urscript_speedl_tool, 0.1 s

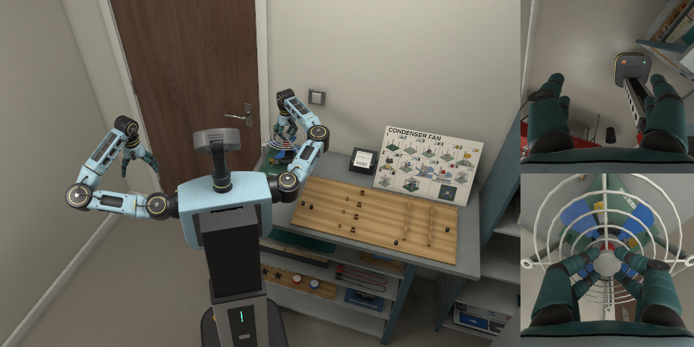R 82 1265 1611, 2 100 1, -91 2 -41, 18, tips 19 -18 130, 19 17 130, -19 17 130, -19 -18 130. L -536 1143 1258, 0 100 0, 98 0 18, 112, tips 19 66 131, 19 -66 131, -19 -66 131, -19 66 131. Base. Camera 1457, -2 69 73, 100 4 0

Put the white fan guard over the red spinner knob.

speedl(in_tool([-0.002, -0.002, 0.021, 0.00, 0.00, 0.00]), a=5) # right
rq_move(247) # right
set_thumb([0.000, 0.000, 0.000]) # right
set_index([0.000, 0.000, 0.000]) # right
set_middle([0.000, 0.000, 0.000]) # right
set_ring([0.000, 0.000, 0.000]) # right
speedl(in_tool([0.000, 0.000, 0.000, 0.00, 0.00, 0.00]), a=5) # left
rq_move(0) # left
set_thumb([0.000, 0.000, 0.000]) # left
set_index([0.000, 0.000, 0.000]) # left
set_middle([0.000, 0.000, 0.000]) # left
set_ring([0.000, 0.000, 0.000]) # left
set_base([0.000, 0.000, 0.00])
